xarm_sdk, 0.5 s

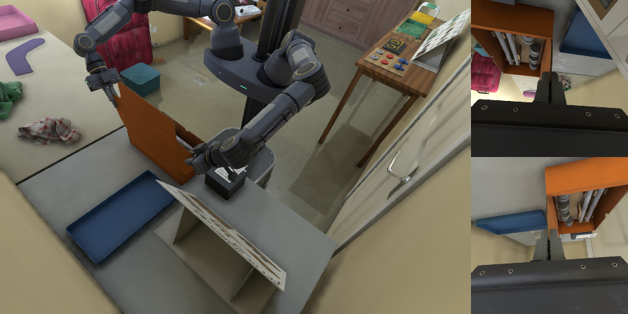R 644 -194 188, 8 70 -71, -99 11 0, 2. L 645 196 188, 8 -70 -71, 99 11 0, 2. Base. Camera 1028 587 868, -56 -33 -76, -63 77 13
right.set_servo_cartesian([644.1, -194.3, 187.9, -179.9, 44.9, -96.1])
right.set_gripper_position(18)
left.set_servo_cartesian([644.7, 196.2, 188.2, 179.9, 45.0, 96.1])
left.set_gripper_position(18)
base.move(0.0, 0.0, 0.0)

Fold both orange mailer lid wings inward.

right.set_servo_cartesian([624.1, -188.4, 188.1, -180.3, 44.8, -118.2])
right.set_gripper_position(0)
left.set_servo_cartesian([625.4, 189.8, 188.3, 180.3, 44.9, 118.3])
left.set_gripper_position(3)
